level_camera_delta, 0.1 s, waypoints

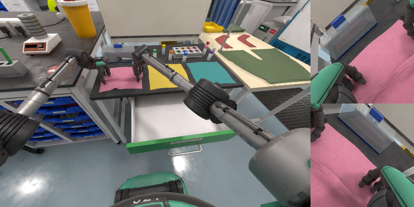R -109 415 550, -4 100 -1, -28 0 96, 65, tips 15 7 124, 21 78 125, 4 95 125, -13 81 122, -26 82 111. L -296 415 532, 4 100 1, -2 1 -100, 68, tips 15 -3 124, 21 -77 125, 4 -94 125, -12 -80 122, -27 -79 109. Base. Head -8 42. Camera 1250, 2 78 62, 100 -2 0

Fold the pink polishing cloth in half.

R500506500498500500481t500505500i500493500m500498501r500492500l499508498 L499506501499500498495t501500500i500508500m500502501r499509500l500506500 B500500500 E500501
